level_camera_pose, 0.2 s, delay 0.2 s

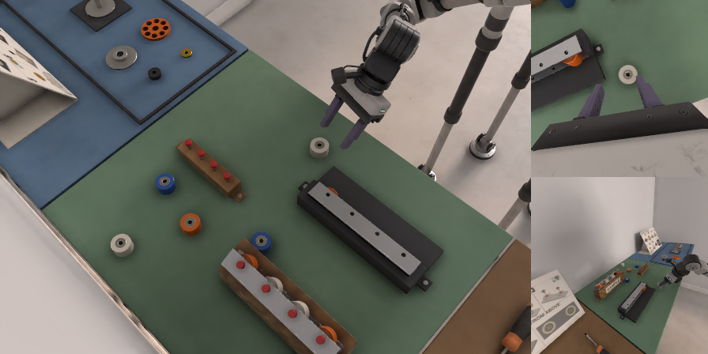R 110 916 643, -46 84 -30, -56 -1 83, 57. Base. Camera 986, -4 86 51, 100 4 0
R527729411454584470444499583057 B500500500

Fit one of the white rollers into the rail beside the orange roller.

R526731415453584473448499586057
